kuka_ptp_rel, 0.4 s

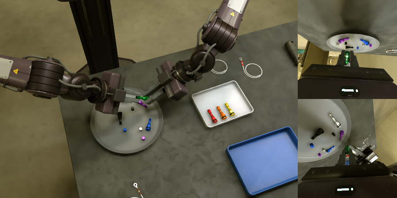R joints 62 43 -76 106 -50 5 100, 440 32 96, -1 74 -68, -71 47 53, 9. L joints 63 59 -84 107 -42 18 45, 440 73 68, 0 -76 -64, 100 0 0, 15. Torso joints 725. Base. Camera 837 -70 824, -45 17 -88, 32 95 1

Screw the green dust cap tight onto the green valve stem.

R: PTP_REL {A1 -5.09, A2 -1.49, A3 6.93, A4 -0.63, A5 -4.83, A6 -2.00, A7 47.12}
R: GRIP(22.9)
L: GRIP(0.0)
